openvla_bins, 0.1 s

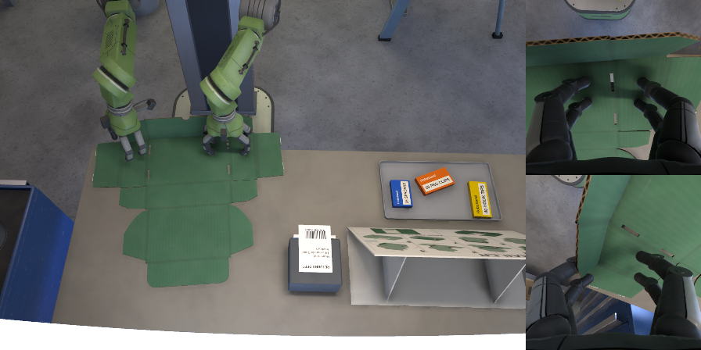R -369 -85 1210, -14 53 83, 57 73 -37, 65, tips 18 -41 147, 18 40 146, -18 41 146, -18 -40 146. L -97 -81 1230, 0 46 89, 100 2 -1, 66, tips 19 41 146, 18 -41 147, -18 -42 147, -18 41 146. Base. Camera 1898, 0 -45 -89

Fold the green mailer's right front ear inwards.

134 134 121 131 129 124 132 128 128 128 128 128 128 128 128 128 128 128 128 128 128 128 128 128 128 140 128 128 128 128 128 128 128 128 128 128 128 128 128 128 128
